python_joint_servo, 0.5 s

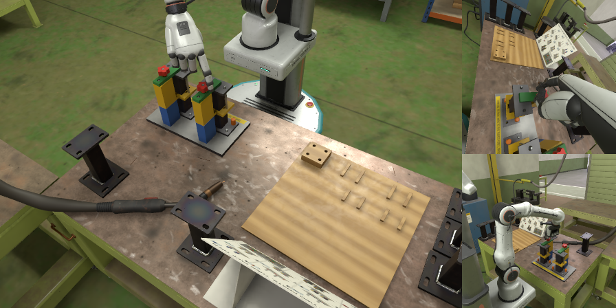R joints 7 -1 113 13 66 -90, 523 40 249, -10 -9 -99, 63 77 -13, 0, tips 46 111 134, 47 152 174, 7 57 91, -14 53 84, -31 54 77. Torso joints 342. Base. Camera 1265 733 981, -52 -40 -76, -56 82 -5
arm.servo_j([0.128, -0.022, 1.978, 0.226, 1.152, -1.578])
arm.gripper.move(0.000)
arm.move_thumb(0.046, 0.111, 0.134)
arm.move_index(0.047, 0.152, 0.174)
arm.move_middle(0.007, 0.057, 0.091)
arm.move_ring(-0.014, 0.053, 0.084)
arm.move_little(-0.031, 0.054, 0.077)
torso.move(0.342)
base.move(0.000, 0.000, 0.000)

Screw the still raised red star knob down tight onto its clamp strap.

arm.servo_j([0.112, -0.028, 1.910, 0.164, 1.150, -1.432])
arm.move_index(0.036, 0.156, 0.172)
arm.move_little(-0.031, 0.053, 0.078)
base.move(0.001, 0.000, -0.002)
